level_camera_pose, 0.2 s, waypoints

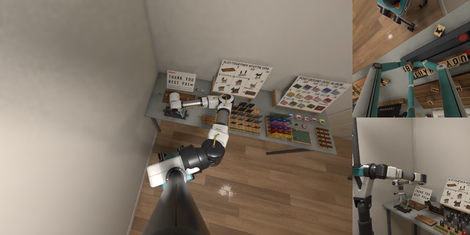R 54 1088 451, 24 97 -5, -28 12 95, 21, tips 0 -19 200, 11 6 197, -17 9 199. Base. Camera 1145, 0 93 36, 100 0 0
R514772363524597495472512595021t500500500i500500500m500500500 B500500500

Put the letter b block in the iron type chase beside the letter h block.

R513772363524597495471512595006t500504499m504494498
